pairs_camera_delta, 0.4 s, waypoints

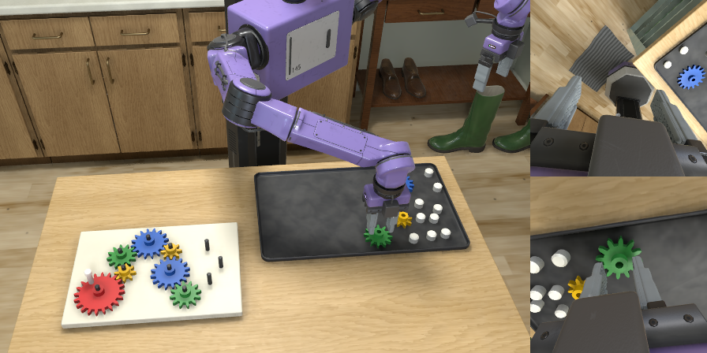R 273 118 1330, 1 73 68, -99 9 -8, 36. L 571 -249 1416, 1 73 68, -75 45 -48, 94. Base. Camera 1912, -1 -73 -68

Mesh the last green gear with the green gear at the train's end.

R: position x=-1 y=+14 z=+12 | L: position x=+0 y=+0 z=+0 | base forward=+0 left=+0 turn_left=+0.0
